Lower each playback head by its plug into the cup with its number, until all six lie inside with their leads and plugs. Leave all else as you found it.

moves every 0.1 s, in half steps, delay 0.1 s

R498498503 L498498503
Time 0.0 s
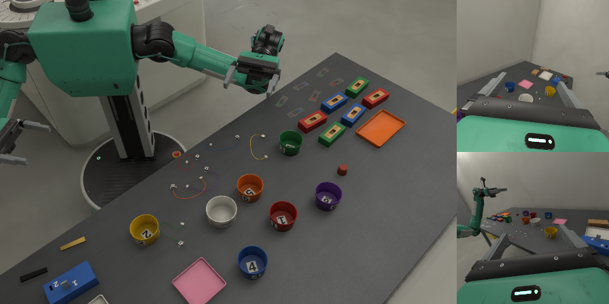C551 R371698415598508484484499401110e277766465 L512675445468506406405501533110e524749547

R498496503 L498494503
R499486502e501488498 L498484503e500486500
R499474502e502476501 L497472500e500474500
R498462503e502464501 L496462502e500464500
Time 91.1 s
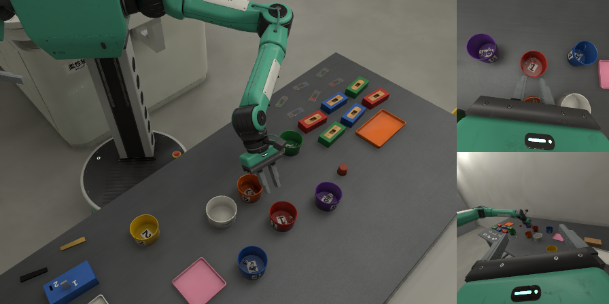C551 R371654415598508484484499401110e277722465 L529731402531584456418501443026e534668517

hold
L498498512499490502500
L500498523499480502500
L499498537502470501500
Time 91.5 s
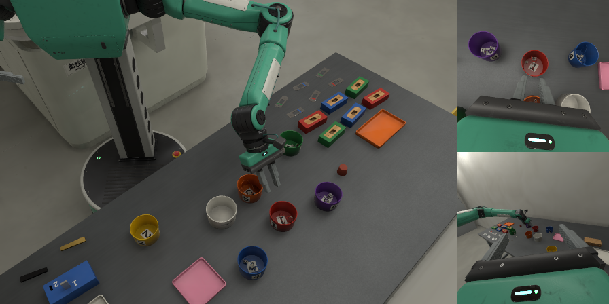C551 R371654415598508484484499401110e277722465 L529731403533584457421500439026e534668517

L500500548502464501500
L499500553499462502500
L499500553499462502500
L499500553500462503500
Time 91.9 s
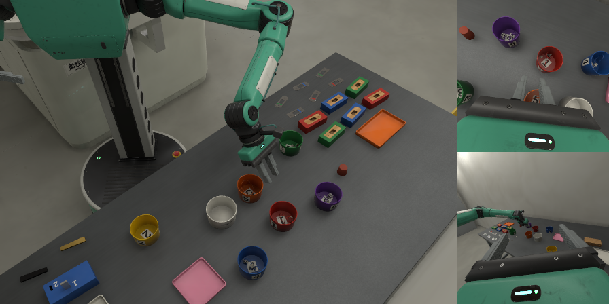C551 R371654415598508484484499401110e277722465 L530731413542585467439499421026e535667520

L501500554502462501500
L501500554502462501500
L498500554500464503500
L498500554500464503500
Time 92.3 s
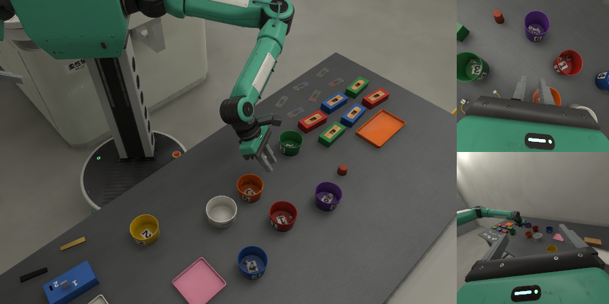C551 R371654415598508484484499401110e277722465 L530732425548586480464498407026e535667522

L499500553502462501500
L499504553502462501500
L497508552502462501500
L497512552500462500500
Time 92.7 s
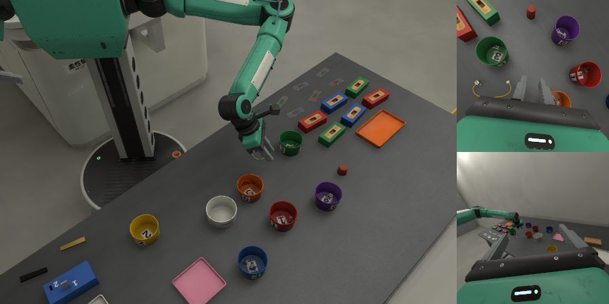C551 R371654415598508484484499401110e277722465 L530733436550587495492499400026e536666525

L499516550499462502500
L498520547500462503500
L498526544502462501500
L499532540502462501500
